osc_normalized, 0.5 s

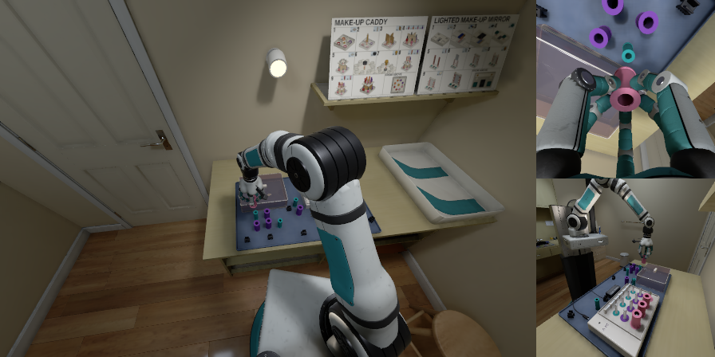R 484 349 162, 0 0 -100, 12 99 0, 31, tips 0 -23 146, 22 -7 147, 14 19 146, -14 19 147, -23 -8 146. Base. Camera 18 201 868, 64 10 -76, 16 -99 0

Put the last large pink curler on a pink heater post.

[0.520, -0.548, 0.062, -0.003, 0.007, -0.120, 0.79, 0.000, 0.002, -0.002, 0.005, 0.000, 0.003, -0.001, -0.002, 0.004, -0.007, 0.003, 0.003, -0.002, -0.001, 0.003, 0.000, 0.000, 0.000]
